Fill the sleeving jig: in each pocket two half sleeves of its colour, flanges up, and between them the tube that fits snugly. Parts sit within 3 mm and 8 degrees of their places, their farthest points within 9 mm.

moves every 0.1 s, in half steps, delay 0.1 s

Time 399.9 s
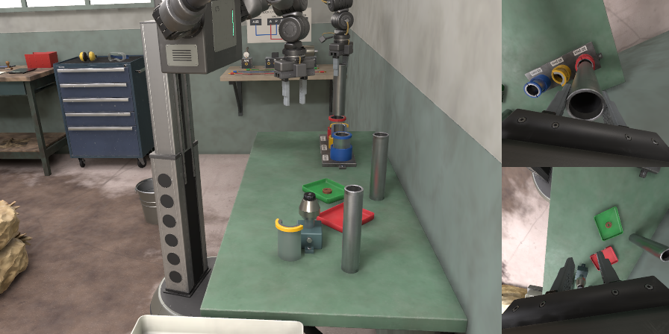C521 R528579592500600500593500537042e490482551 L589585738500600500568500573053e562494788

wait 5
L498492498
hold
hold
L494498501
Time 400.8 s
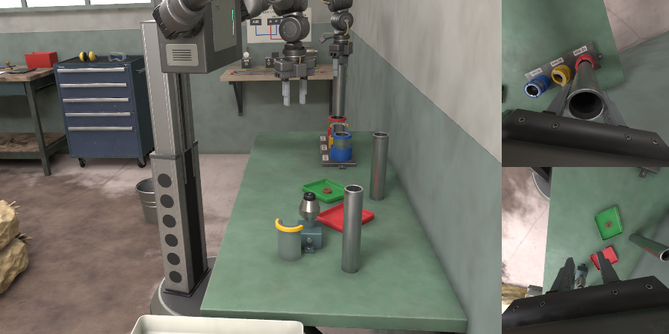C521 R528579592500600500593500537042e491482551 L589585738500600500568500573053e562494788

L492506502
L492514502
L496516501
L498518500
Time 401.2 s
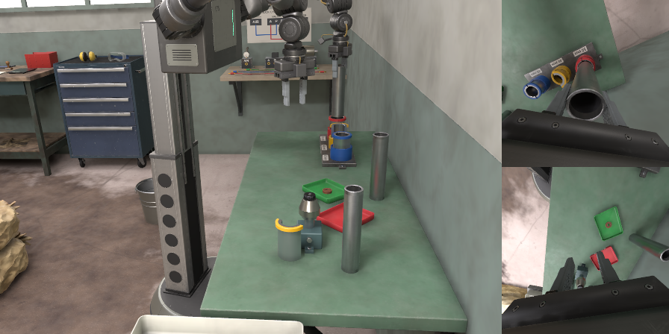C521 R528579592500600500593500537042e491482551 L588587738500600500568500573053e562495788

L498516498
L498510498
L498506498
hold
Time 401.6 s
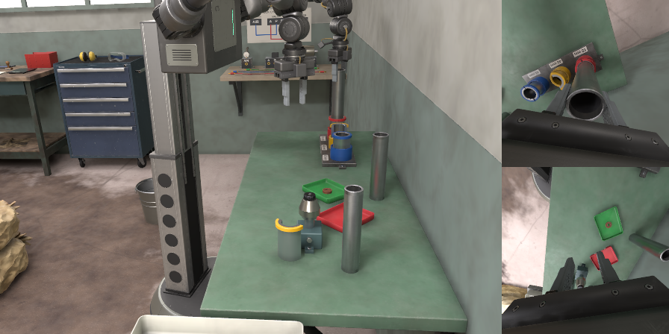C521 R528579592500600500593500537042e491482551 L588591738500600500568500573053e562498788

hold
L498500500
hold
hold
